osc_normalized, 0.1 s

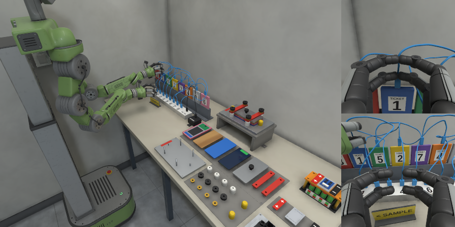R 581 -11 928, 99 -2 -10, -3 -100 -2, 15, tips 19 -16 130, 18 15 131, -18 15 130, -18 -15 130. L 739 139 1013, 99 1 13, 1 -100 0, 0, tips 18 6 130, 18 -5 131, -18 -7 132, -18 7 132. Base. Camera -39 -1176 1557, 45 71 -54, 83 -56 -5

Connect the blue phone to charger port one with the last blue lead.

[0.000, 0.000, 0.000, 0.000, 0.000, 0.000, 0.77, 0.000, 0.000, 0.000, 0.000, 0.000, 0.000, 0.000, 0.000, 0.000, 0.000, 0.000, 0.000, 0.002, 0.004, -0.005, 0.000, 0.000, 0.000, 0.77, 0.000, 0.081, 0.019, 0.000, -0.106, 0.019, 0.000, -0.100, 0.018, 0.000, 0.100, 0.019, 0.000, 0.000, 0.000]
